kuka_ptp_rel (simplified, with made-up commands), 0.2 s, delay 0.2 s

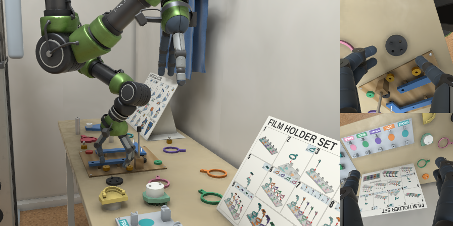R joints 38 -4 135 -35 -105 -137, 301 -471 392, 0 1 -100, 14 99 1, 126, tips 0 -75 146, 12 74 147, -12 74 147. L joints -59 13 58 14 -109 22, 247 -108 70, 0 1 -100, -79 61 0, 67, tips 0 43 146, 12 -42 147, -12 -42 147. Torso joints 831. Base. Camera 12 -1219 481, 35 91 -22, 94 -35 3

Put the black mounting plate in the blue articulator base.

L: PTP_REL {A1 0.18, A2 2.05, A3 -6.57, A4 -0.43, A5 4.35, A6 -1.31}
L: GRIP(68.0)
